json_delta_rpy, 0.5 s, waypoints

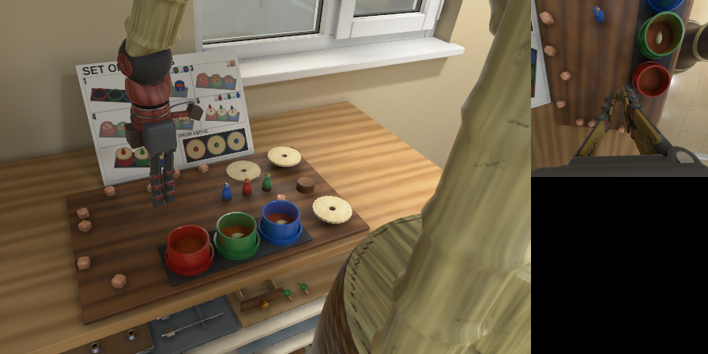R 541 292 134, 2 1 -100, -97 -24 -2, 13. Base. Camera -113 337 651, 74 -31 -59, -34 -94 6

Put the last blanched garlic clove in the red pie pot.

{"arm": {"position": {"x": -81.9, "y": -31.9, "z": -28.9}, "rotation": {"roll": -0.5, "pitch": 0.6, "yaw": -11.5}, "grip": 0.09}, "base": {"forward": 0.6, "left": 0.3, "turn_left": 0.0}}
